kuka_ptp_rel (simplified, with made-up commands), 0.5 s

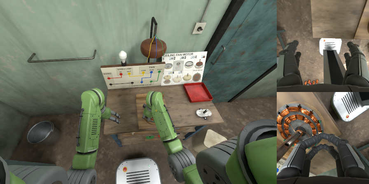R joints -13 -28 55 80 136 130 5, 418 -110 100, 5 6 -100, -78 63 0, 0, tips 18 -4 146, 18 3 145, -18 6 147, -18 -6 147. L joints -7 -46 84 77 117 151 -145, 380 159 187, 0 0 -100, 0 -100 0, 126, tips 18 74 147, 18 -74 147, -18 -74 147, -18 74 147. Torso joints 791. Base. Camera 105 -8 829, 60 -6 -80, -11 -99 0

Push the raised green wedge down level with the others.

R: PTP_REL {A1 0.06, A2 0.40, A3 -1.66, A4 0.03, A5 1.29, A6 -2.03, A7 1.18}
L: PTP_REL {A1 0.00, A2 -0.02, A3 0.08, A4 -0.03, A5 -0.04, A6 0.05, A7 -0.04}
